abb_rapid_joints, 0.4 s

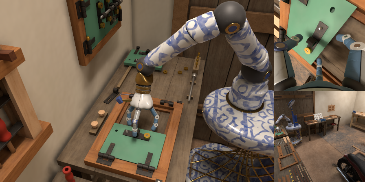R joints -49 36 -33 107 61 52 69, 466 284 848, -3 44 -90, -2 -90 -44, 101, tips 0 -58 147, 51 29 146, -51 29 146. Torso joints 464. Base. Camera 275 882 1557, 24 -73 -64, -95 -30 -1
MoveAbsJ [-48.6,35.8,-33.1,107.1,60.7,51.7,69.1], vmax, fine, tool0;
g_MoveTo 100.6;
Set_thumb [0.0,-58.4,146.7];
Set_index [50.6,29.1,146.4];
Set_middle [-50.6,28.7,146.4];
Set_torso [464.3];
Set_base [0.0,0.0,0.0];

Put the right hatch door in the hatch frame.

MoveAbsJ [-49.3,33.2,-34.5,106.2,57.6,53.8,72.2], vmax, fine, tool0;
g_MoveTo 99.9;
Set_thumb [0.0,-58.2,146.7];
Set_index [50.3,28.7,146.4];
Set_middle [-50.1,29.0,146.6];
